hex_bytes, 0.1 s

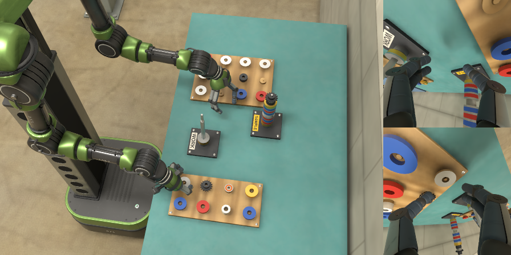R -118 1548 638, 31 88 36, -58 -13 81, 56, tips 0 -37 145, 12 36 146, -12 36 146. L 48 1539 949, 18 87 -46, 80 14 58, 62, tips 0 40 146, 12 -39 147, -12 -39 147. Base. Camera 1604, -5 87 48, 100 6 0

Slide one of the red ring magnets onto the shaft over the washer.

8008008008008008008CE8008008008008008008008008007BE9127FF7F880380B82D800800800800800800800800800800800800
